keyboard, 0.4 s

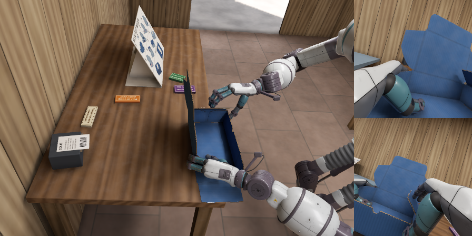R 251 791 940, -57 76 -32, -79 -61 -5, 93, tips 20 0 153, 29 113 155, 6 114 155. L 154 872 721, -41 53 75, 91 33 26, 56, tips 34 -22 152, 30 -100 154, 6 -98 154. Base. Camera 1673, 5 67 74, 100 -7 0

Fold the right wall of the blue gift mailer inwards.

R> a7 f13 s17 i12 l11 x17 thumb 0 2 1 index 0 -3 0 middle 0 -2 0 L> z6
